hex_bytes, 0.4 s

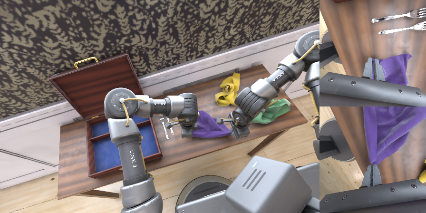R 240 842 307, 0 100 0, -16 0 99, 3. L 18 838 315, 0 100 1, 12 -1 99, 7. Base. Camera 883, -13 86 49, 99 15 0

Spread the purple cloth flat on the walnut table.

86D98C5B57597FD7BFF2A8BF8845DD75C82D69AF23800800800
